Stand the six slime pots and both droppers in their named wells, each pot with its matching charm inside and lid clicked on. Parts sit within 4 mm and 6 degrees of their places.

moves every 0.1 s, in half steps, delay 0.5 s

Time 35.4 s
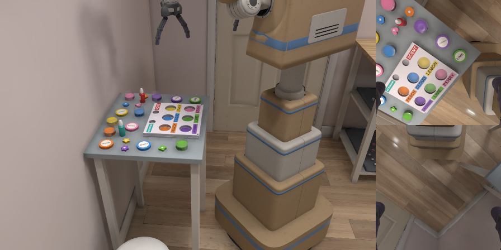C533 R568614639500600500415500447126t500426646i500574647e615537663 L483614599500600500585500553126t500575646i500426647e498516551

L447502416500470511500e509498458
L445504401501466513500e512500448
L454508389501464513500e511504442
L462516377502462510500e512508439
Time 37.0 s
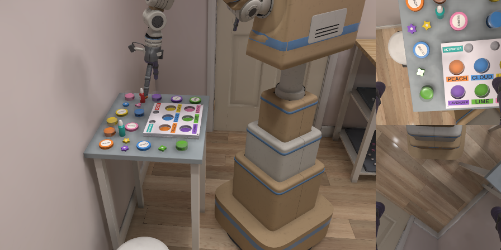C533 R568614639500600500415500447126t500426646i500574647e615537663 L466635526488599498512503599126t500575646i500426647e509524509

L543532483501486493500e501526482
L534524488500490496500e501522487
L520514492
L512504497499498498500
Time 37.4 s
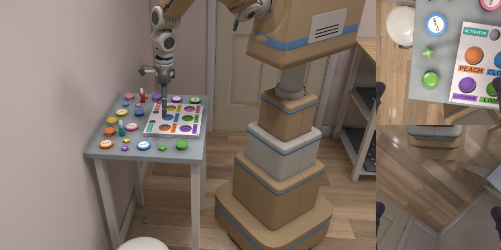C533 R568614639500600500415500447126t500426646i500574647e615538663 L478649514495600499491500600126t500575646i500426647e511533499

hold
hold
L502498499
hold
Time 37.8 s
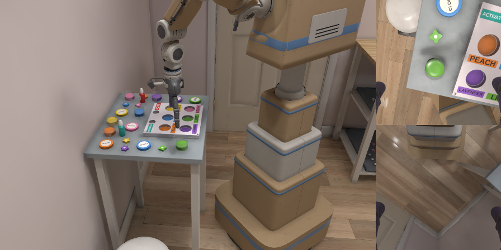C533 R568614639500600500415500447126t500426646i500574647e615538663 L486656511499600500481500598126t500575646i500426647e512539494

L504496499t500492500i500508500
L508492499t500488500i500512500
L514490497t500489500i500511500
L518496497t500492500i500511500
L520504496t500494500i500511500
L516512498t500495500i500511500
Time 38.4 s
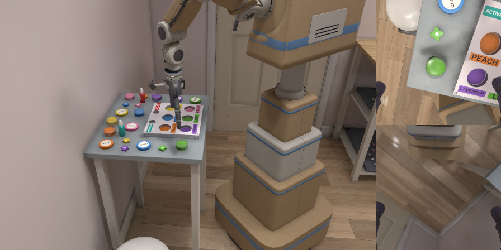C533 R568614639500600500415500447126t500426646i500574647e615537663 L487656511500600500481500598126t500575646i500426647e512539495

L512518497t500494500i500511500
L508522499t500493500i500511500
L508524499t500492500i500511500
L506522500t500492500i500510500
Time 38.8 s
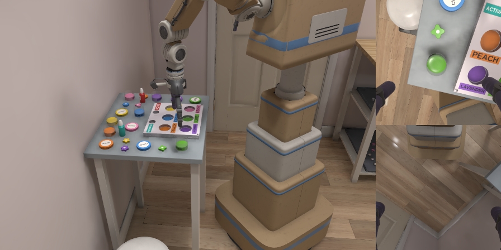C533 R568614639500600500415500447126t500426646i500574647e615537663 L489655511500600500481500598105t500561646i500440647e513538494

L504522499t500492500i500505500
L504522499t500492500i500503500
L504522500t500493500
L504522499501502502500t500499500i500508499
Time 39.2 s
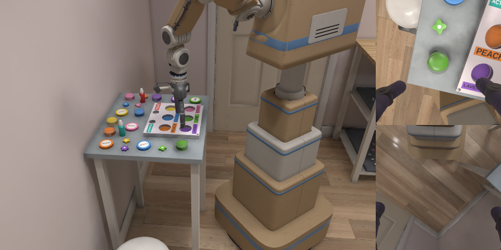C533 R568614639500600500415500447126t500426646i500574647e615538663 L491659510500600500481500598083t500553646i500454647e512540494

L504522500t500500499i500501500
L504522500t500497500i500499500
L502522499
L502522499
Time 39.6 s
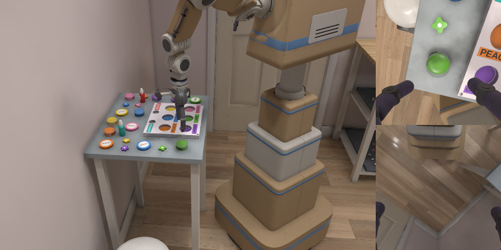C533 R568614639500600500415500447126t500426646i500574647e615537663 L491665510500600500481500598065t500543646i500462647e509544494

L503522501
L504522499e491524499
L504522499
L504516499
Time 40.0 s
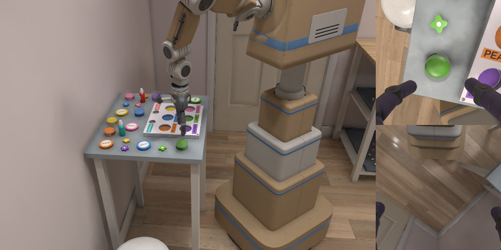C533 R568614639500600500415500447126t500426646i500574647e615538663 L492671510500600500482500598058t500539646i500464647e506549495

L503510501
L503504501
hold
hold
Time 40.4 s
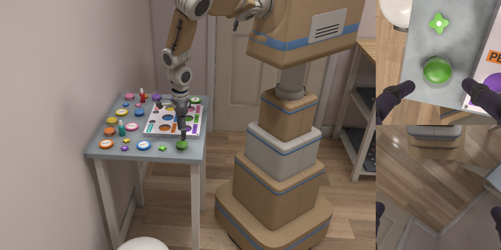C533 R568614639500600500415500447126t500426646i500574647e615537663 L492676510500600500482500598057t500537646i500464647e504554495

L502496499
hold
L502502499
L502520499
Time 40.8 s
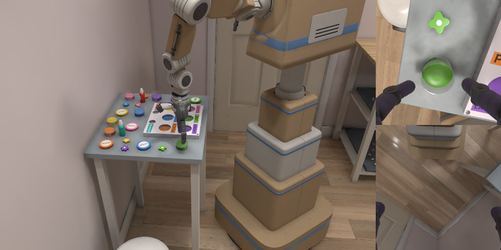C533 R568614639500600500415500447126t500426646i500574647e615537663 L492678510500600500482500598057t500537646i500463647e502555495

L502532499
L502528499500498500500
L502518499
L504506499
hold
L504498499
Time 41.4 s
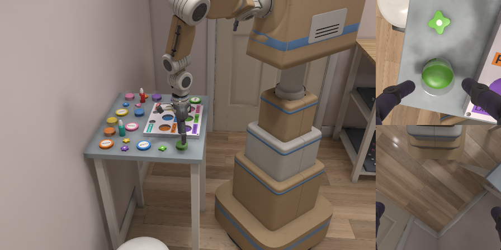C533 R568614639500600500415500447126t500426646i500574647e615537663 L492680510500600500482500598057t500537646i500463647e501556496

hold
Lt500494500i500505500
L502498499
Lt500494500i500505500
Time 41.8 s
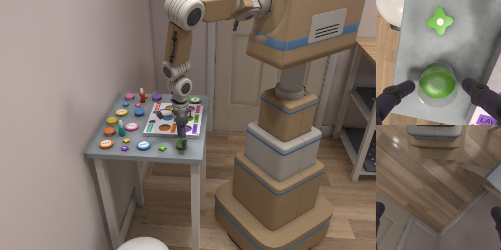C533 R568614639500600500415500447126t500426646i500574647e615537663 L491685510500600500481500598057t500537646i500463647e498560498

L503498501t500494500i500505500
L503498501t500494500i500505500
Lt500498499i500503499
Lt500495498i500510498
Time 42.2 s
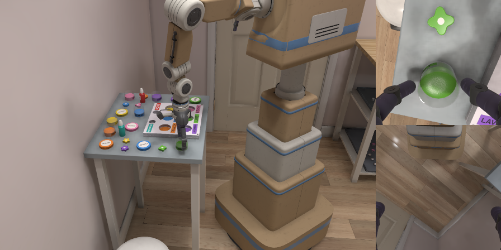C533 R568614639500600500415500447126t500426646i500574647e615537663 L492685510500600500481500598052t500534647i500465647e498560498

Lt500490497i500516496
Lt500488497i500518496
Lt500488497
hold
L504494500t500488497
hold
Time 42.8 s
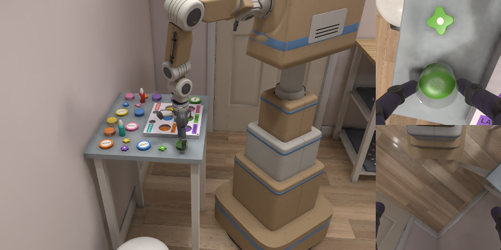C533 R568614639500600500415500447126t500426646i500574647e615537663 L492686510500600500481500598043t500529646i500469647e498561498

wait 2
L503478501
L504460509
L509450538
R504498500 L512450568
L515464591
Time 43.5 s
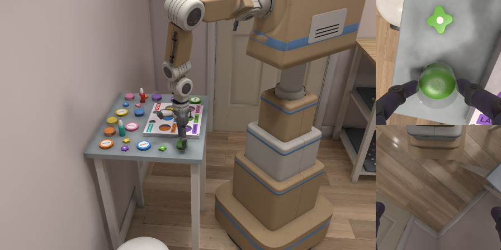C533 R568614639500600500415500447126t500426646i500574647e615537663 L492685510500600500481500598042t500528646i500470647e498560498

L514480600
L516492604
L516496604
L516500605
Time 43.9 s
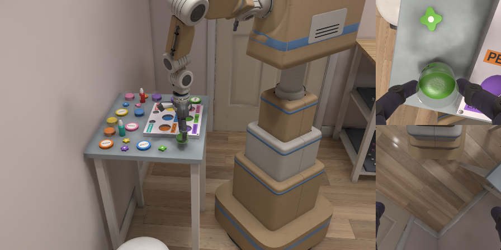C533 R568614639500600500415500447126t500426646i500574647e615537663 L493678516500600500481500598042t500528646i500470647e501556497

L517504601502502499500
L512512579
L509516555
L507512527
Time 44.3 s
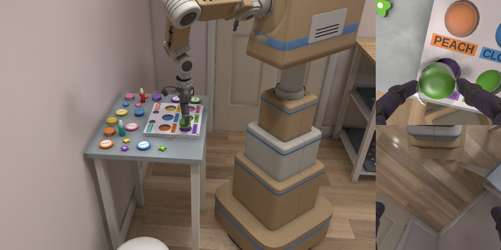C533 R568614639500600500415500447126t500426646i500574647e615538663 L495674536500600500481500598042t500528646i500470647e496559501

hold
hold
L504496499
hold
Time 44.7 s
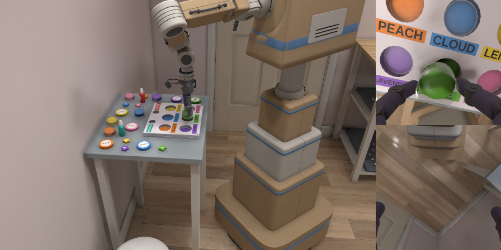C533 R568614639500600500415500447126t500426646i500574647e615537663 L497677556500600500482500598042t500528646i500470647e485573515

L499498498
L497500497
L499504496
L502506499499498503500
L502506499
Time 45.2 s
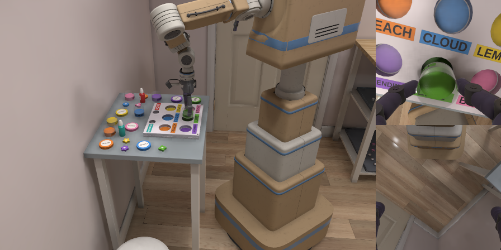C533 R568614639500600500415500447126t500426646i500574647e615537663 L498678557500600500482500598042t500528646i500470647e485574516

L502506499500500500500
L502506499
L504506499
L504506499
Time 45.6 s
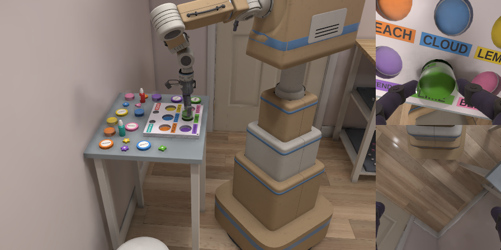C533 R568614639500600500415500447126t500426646i500574647e615537663 L497679556501600501482500598042t500528646i500470647e485574516

L502506499
L503506501
L503506501
hold
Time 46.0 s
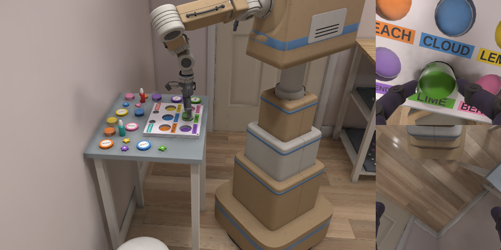C533 R568614639500600500415500447126t500426646i500574647e615537663 L497681556500600500481500598042t500528646i500470647e484575517

hold
hold
Lt500494499i500509498
Lt500501500i500501500
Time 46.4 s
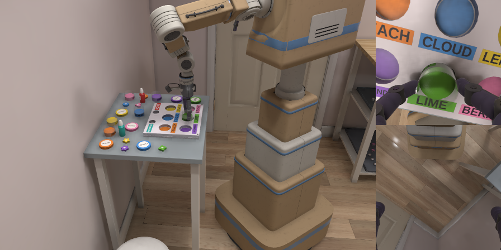C533 R568614639500600500415500447126t500426646i500574647e615537663 L497683556500600500481500598042t500528646i500470647e484576517

Lt500502500i500498500
Lt500504500i500496500
Lt500508500i500493500
L504492499
L502474499t500504500i500497500
L496454501
L466452512500500504500
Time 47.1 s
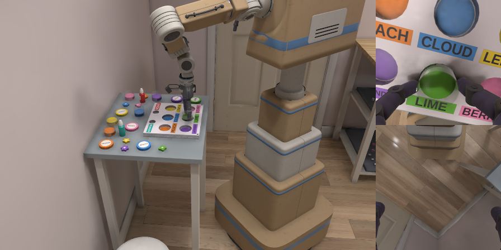C533 R568614639500600500415500447126t500426646i500574647e615537663 L497683556500600500481500598045t500530646i500469647e484576518

L434464522499500507500
L412478529497500510500
L409488530497500510500
L407492531497500510500
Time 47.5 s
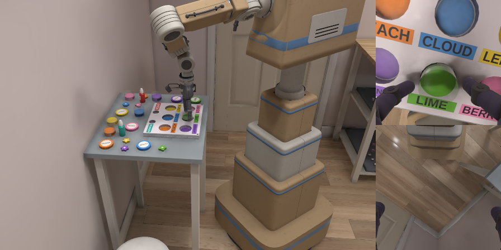C533 R568614639500600500415500447126t500426646i500574647e615537663 L497681556500600500481500598059t500538646i500463647e484575517

L406494529497500510500
L406498529497500510500
L405500532498500512500
L409504530498500512500e485516549
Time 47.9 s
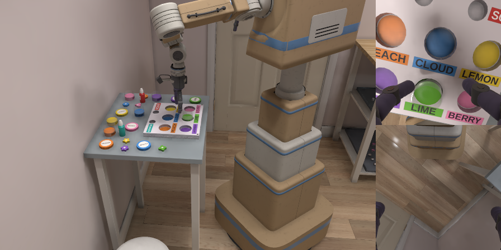C533 R568614639500600500415500447126t500426646i500574647e615537663 L485674560496600500481500598059t500538646i500463647e484573517

L412508529498500512500
L430514524499500509500
L456520513499500507500
L481514506
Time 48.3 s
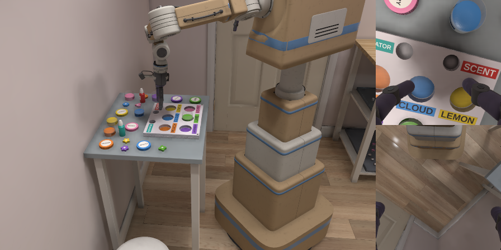C533 R568614639500600500415500447126t500426646i500574647e615537663 L464674566491600498481500598059t500538646i500463647e481576523

L494504502500500504500
hold
hold
L504516499
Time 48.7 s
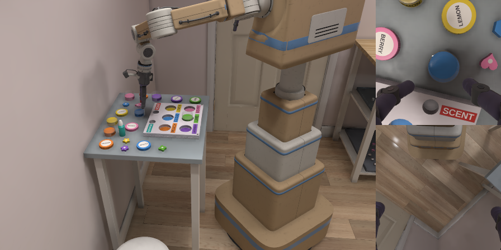C533 R568614639500600500415500447126t500426646i500574647e615537663 L446676572485599497481500598059t500538646i500463647e479580533

L504534499
L502534499
L502520499
L504508499
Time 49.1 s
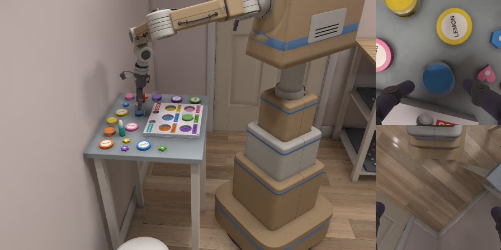C533 R568614639500600500415500447126t500426646i500574647e615537663 L443678573483598496481500598059t500538646i500463647e478581535

hold
hold
L502496499
Lt500495500i500505500
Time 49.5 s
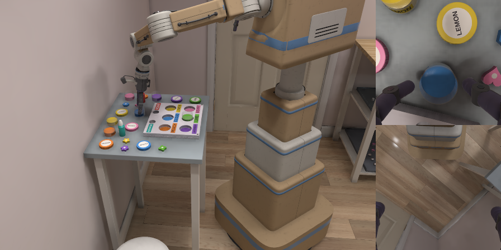C533 R568614639500600500415500447126t500426646i500574647e615537663 L443684573483598496481501598059t500538646i500463647e479584537

hold
L503498501t500495500i500505500
Lt500494500i500505500
Lt500494500i500505500
L504496499t500494500i500505500
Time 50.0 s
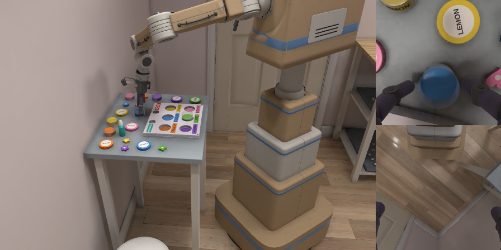C533 R568614639500600500415500447126t500426646i500574647e615537663 L443685573483598496481500598059t500538646i500463647e479585538

Lt500497499i500505499
Lt500493498i500512497
Lt500489497i500518495
L504494499i500518495
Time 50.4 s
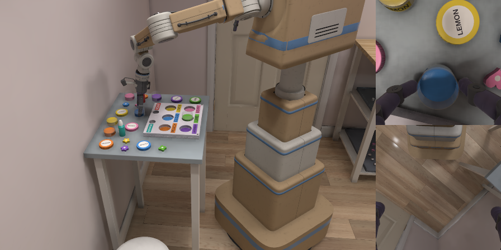C533 R568614639500600500415500447126t500426646i500574647e615537663 L443686573483598496481500598046t500530646i500469647e479585538

L504478499t500488496i500518495
L509458496
L535444484
L564440472
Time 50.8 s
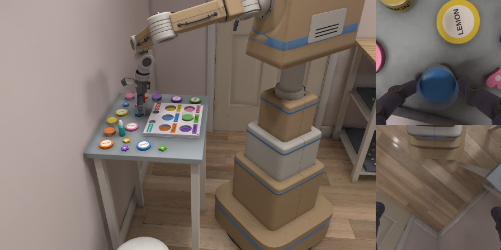C533 R568614639500600500415500447126t500426646i500574647e615537663 L443686573483598496481500598043t500529646i500470647e479585538

L588456463
L600478458
L605496456501500497500
L597508457
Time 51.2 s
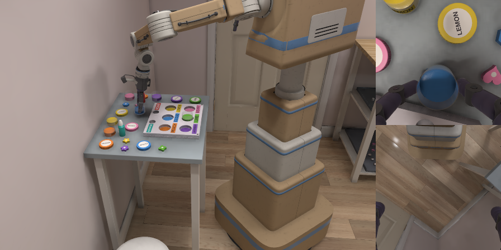C533 R568614639500600500415500447126t500426646i500574647e615537663 L444681572482598496481500598042t500529646i500470646e479583536

L579518466
L552524479
L528518489
hold
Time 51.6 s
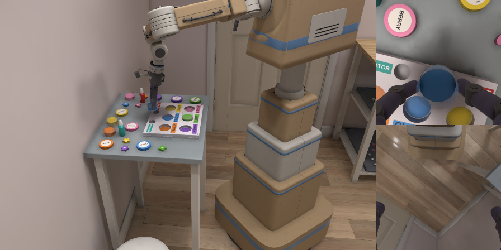C533 R568614639500600500415500447126t500426646i500574647e615537663 L462674565482598497481500598042t500529646i500470646e481576524

hold
hold
L502498499
L502502499
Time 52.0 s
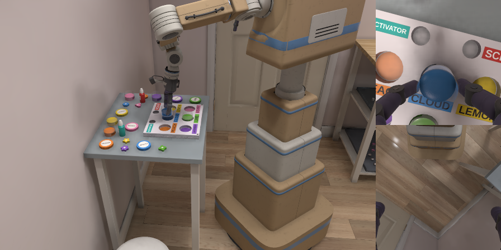C533 R568614639500600500415500447126t500426646i500574647e615537663 L476678559483598497481500598042t500529646i500470646e483575519

L504506499
L504508499
L502508499
L503506501
L503506501
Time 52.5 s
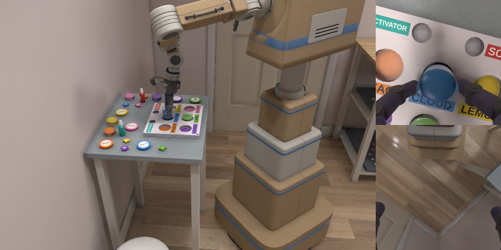C533 R568614639500600500415500447126t500426646i500574647e615537663 L476679559483599497481500598042t500529646i500470646e483575519

L502506499
L502508499
L504508499
L504504499
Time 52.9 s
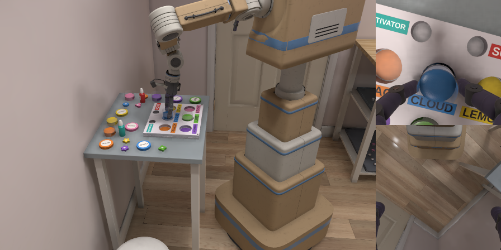C533 R568614639500600500415500447126t500426646i500574647e615537663 L476681559483599497481500598042t500529646i500470646e483576519

hold
hold
Lt500494499i500509498
L502496499t500501500i500501500
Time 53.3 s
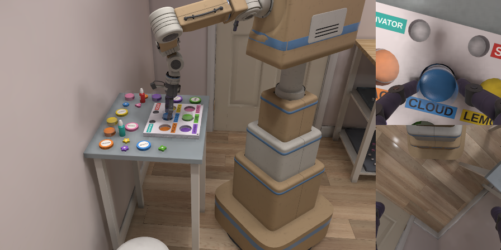C533 R568614639500600500415500447126t500426646i500574647e615537663 L476683559483599497481500598042t500529646i500470646e483577520

Lt500502500i500498500
Lt500504500i500496500
L503496501t500507500i500493500
L503492501i500495500
L502472499
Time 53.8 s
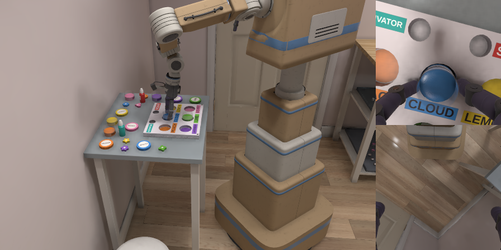C533 R568614639500600500415500447126t500426646i500574647e615537663 L476684559483599497481500598043t500529646i500470646e483578521

L499448496501502502500t500501500
L476432488500504504500
L450434477499508507500
L427450469499510507500
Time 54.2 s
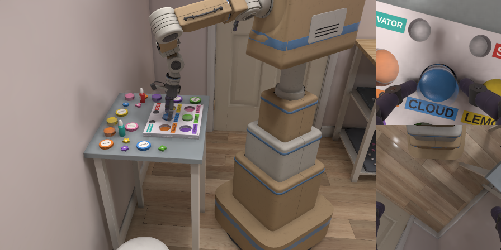C533 R568614639500600500415500447126t500426646i500574647e615537663 L476684559483599497481500598054t500535646i500465647e483578520

L412468464499512507500
L405480462499512507500
L403488461499512509500e507496486
L407494462501510508500e503502492
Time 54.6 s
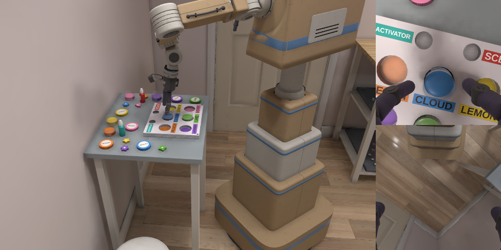C533 R568614639500600500415500447126t500426646i500574647e615537663 L472674557481598497483499599058t500537646i500463646e484573517

L405498462501510508500e499506503
L407502462499512509500e491510514
L407510462499512509500e486518523
L411522465499512509500
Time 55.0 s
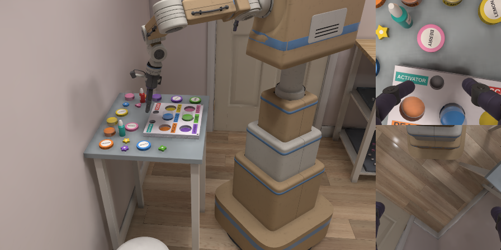C533 R568614639500600500415500447126t500426646i500574647e615537663 L454668550477597498492500600058t500537646i500463646e487568511

L418534468499510509500
L445542477499508509500
L473540485499506507500
L491526495500504504500
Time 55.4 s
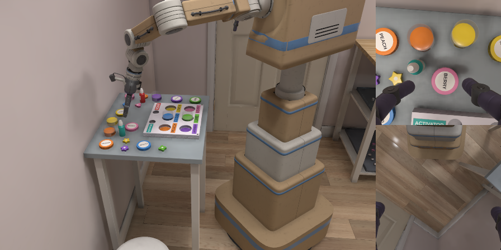C533 R568614639500600500415500447126t500426646i500574647e615537663 L433669542472596501500499600058t500537646i500463646e487569511

hold
hold
hold
L504514499
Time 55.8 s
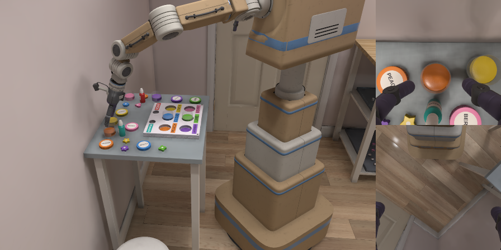C533 R568614639500600500415500447126t500426646i500574647e615537663 L418676536467594502506500600058t500537646i500463646e484575518

L504532499
L504532499
L504520500
L504508500
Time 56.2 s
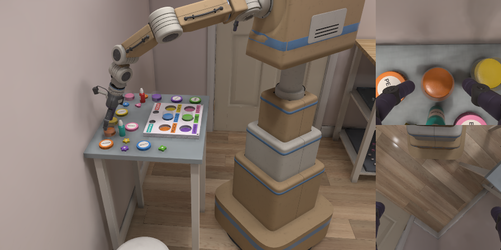C533 R568614639500600500415500447126t500426646i500574647e615537663 L417679536466594503508500600058t500537646i500463646e483577520

hold
hold
hold
hold
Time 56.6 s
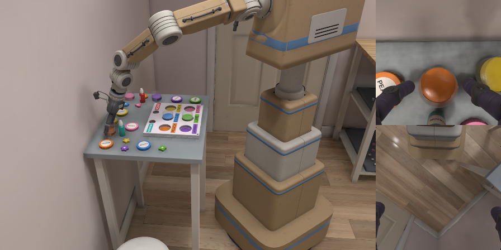C533 R568614639500600500415500447126t500426646i500574647e615538663 L417684535466594503508500600058t500537646i500463646e482580522

L504496499t500495500i500505500
L504498499
Lt500495500i500505500
Lt500495500i500505500
Lt500495500i500505500
Lt500495500i500505500
Lt500497499i500506499
